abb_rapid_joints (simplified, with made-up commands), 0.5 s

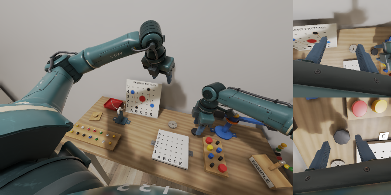R joints 86 3 -99 65 90 -79 -51, 514 27 59, 0 0 -100, -92 -39 0, 54. L joints 86 53 -67 113 -110 94 55, 508 233 263, 49 1 -87, 0 -100 -1, 62. Torso joints 375. Base. Head 33 39. Camera 101 47 514, 65 42 -63, 55 -84 0
T_ROB_R: MoveAbsJ [85.6,3.0,-99.4,64.9,90.3,-79.2,-50.9], v10, fine, tool0;
T_ROB_R: g_MoveTo 54.0;
T_ROB_L: MoveAbsJ [85.9,53.4,-66.6,113.3,-109.8,93.9,55.1], v10, fine, tool0;
T_ROB_L: g_MoveTo 61.9;
Set_torso [374.6];
Set_base [0.0,0.0,0.0];
Set_head [33.1,39.0];

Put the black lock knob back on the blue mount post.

T_ROB_R: MoveAbsJ [83.9,2.7,-100.0,63.8,89.2,-78.0,-51.4], v20, fine, tool0;
Set_base [-0.1,0.0,0.0];
Set_head [33.0,39.0];
